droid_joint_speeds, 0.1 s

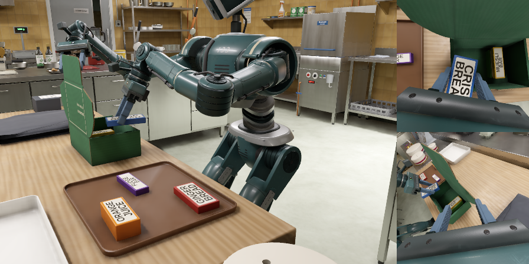R joints 68 45 -27 80 -82 92 -30, 562 -248 257, 30 73 -62, 89 -45 -10, 56. L joints 80 25 -72 111 -120 97 68, 482 43 125, 46 -8 -88, -17 -98 0, 54. Torso joints 314. Base. Camera 761 1019 372, -47 -84 -28, -87 49 -1

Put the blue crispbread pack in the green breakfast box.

[0.79, -0.54, -0.63, -1.13, -0.43, 0.78, -1.12, 0.60, 0.30, -0.81, -0.39, -0.88, -0.11, 0.12, 0.93, 0.53, -0.001, 0.000, 0.000, 0.00]
